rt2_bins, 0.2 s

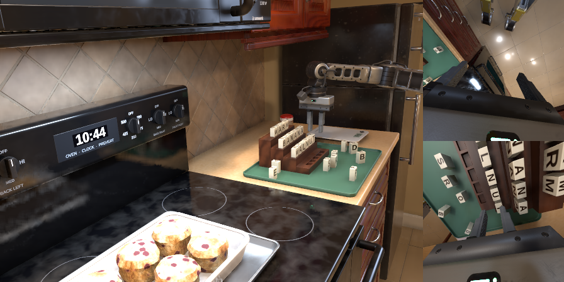R 343 -529 107, 0 0 -100, 62 -78 0, 29. L 280 -12 276, 0 0 -100, 0 100 0, 110. Camera 1006 612 470, -22 -93 -29, -97 25 -6

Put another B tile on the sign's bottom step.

0 111 150 125 128 128 101 189 128 128 128 128 128 128 0
